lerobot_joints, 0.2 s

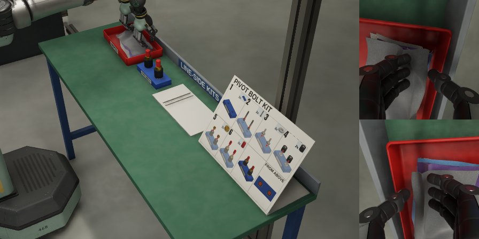R joints 92 -6 -131 33 -59 27 -39, 744 -74 64, 18 0 -98, -98 3 -18, 27, tips 0 -23 145, 23 21 146, 0 21 146, -23 21 146. L joints 92 -5 -131 30 -59 29 -45, 752 102 68, 17 0 -99, 99 -1 17, 27, tips 0 23 145, 23 -21 147, 0 -22 147, -23 -21 147. Torso joints 743. Base. Camera -146 -1863 1224, 40 66 -64, 86 -51 0
{"right_j1.pos": 92.4, "right_j2.pos": -6.3, "right_j3.pos": -130.8, "right_j4.pos": 32.8, "right_j5.pos": -58.6, "right_j6.pos": 27.5, "right_j7.pos": -38.6, "right_grip.pos": 21, "right_thumb_x.pos": 0.0, "right_thumb_y.pos": -22.9, "right_thumb_z.pos": 144.8, "right_index_x.pos": 23.0, "right_index_y.pos": 20.8, "right_index_z.pos": 146.3, "right_middle_x.pos": 0.0, "right_middle_y.pos": 21.5, "right_middle_z.pos": 146.3, "right_ring_x.pos": -23.0, "right_ring_y.pos": 21.4, "right_ring_z.pos": 146.3, "left_j1.pos": 91.9, "left_j2.pos": -5.1, "left_j3.pos": -131.4, "left_j4.pos": 29.7, "left_j5.pos": -59.4, "left_j6.pos": 29.4, "left_j7.pos": -44.5, "left_grip.pos": 21, "left_thumb_x.pos": 0.0, "left_thumb_y.pos": 22.9, "left_thumb_z.pos": 145.0, "left_index_x.pos": 23.0, "left_index_y.pos": -21.1, "left_index_z.pos": 146.5, "left_middle_x.pos": 0.0, "left_middle_y.pos": -21.5, "left_middle_z.pos": 146.7, "left_ring_x.pos": -23.0, "left_ring_y.pos": -21.1, "left_ring_z.pos": 147.0, "t1.pos": 742.7, "forward.pos": 0.0, "left.pos": 0.0, "turn_left.pos": 0.0}

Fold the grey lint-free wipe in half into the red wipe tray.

{"right_j1.pos": 94.1, "right_j2.pos": -5.5, "right_j3.pos": -129.6, "right_j4.pos": 34.8, "right_j5.pos": -59.8, "right_j6.pos": 27.0, "right_j7.pos": -38.5, "right_grip.pos": 21, "right_thumb_x.pos": 0.0, "right_thumb_y.pos": -22.6, "right_thumb_z.pos": 145.5, "right_index_x.pos": 23.0, "right_index_y.pos": 21.0, "right_index_z.pos": 146.3, "right_middle_x.pos": 0.0, "right_middle_y.pos": 21.6, "right_middle_z.pos": 146.3, "right_ring_x.pos": -23.0, "right_ring_y.pos": 21.5, "right_ring_z.pos": 146.3, "left_j1.pos": 93.0, "left_j2.pos": -5.3, "left_j3.pos": -131.7, "left_j4.pos": 29.6, "left_j5.pos": -60.2, "left_j6.pos": 30.2, "left_j7.pos": -44.8, "left_grip.pos": 21, "left_thumb_x.pos": 0.0, "left_thumb_y.pos": 22.8, "left_thumb_z.pos": 145.1, "left_index_x.pos": 23.0, "left_index_y.pos": -21.2, "left_index_z.pos": 146.5, "left_middle_x.pos": 0.0, "left_middle_y.pos": -21.6, "left_middle_z.pos": 146.6, "left_ring_x.pos": -23.0, "left_ring_y.pos": -21.2, "left_ring_z.pos": 146.9, "t1.pos": 742.8, "forward.pos": 0.0, "left.pos": 0.0, "turn_left.pos": 0.0}
